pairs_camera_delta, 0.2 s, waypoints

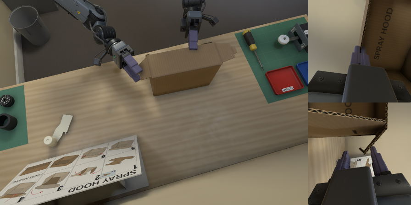R -61 -103 756, 62 75 -21, 12 -36 -93, 49. L 138 -195 742, -5 94 -33, 1 33 94, 2. Base. Camera 819, -1 -33 -94

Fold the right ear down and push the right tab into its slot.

R: position x=+7 y=+1 z=+10 rotation rx=-0.1 ry=-2.4 rz=-0.7 grip=-1 | L: position x=+0 y=+0 z=+0 rotation rx=+0.0 ry=+0.0 rz=+0.1 grip=-2 | base forward=+0 left=+0 turn_left=+0.0
